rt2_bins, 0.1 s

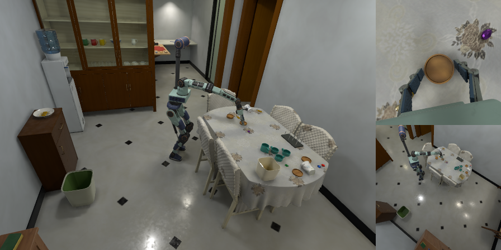R 815 -98 796, 42 0 -91, -1 -100 -1, 94. Base. Camera 562 -2217 2031, -16 82 -55, 97 23 6

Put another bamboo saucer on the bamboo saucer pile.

0 128 128 128 128 128 128 108 128 128 128
